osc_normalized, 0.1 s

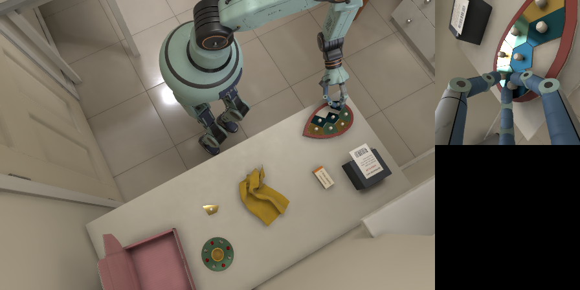R 444 213 817, 69 -39 -61, -52 32 -79, 15, tips 0 -19 147, 13 6 146, -12 6 146. Base. Camera 365 -456 1933, -16 20 -97, 78 63 0

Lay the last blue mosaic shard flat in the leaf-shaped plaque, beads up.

[0.004, -0.004, -0.010, -0.008, 0.020, 0.000, 0.99, 0.000, 0.000, 0.000, 0.000, 0.000, 0.000, 0.000, 0.000, 0.000, 0.000, 0.000, 0.000]
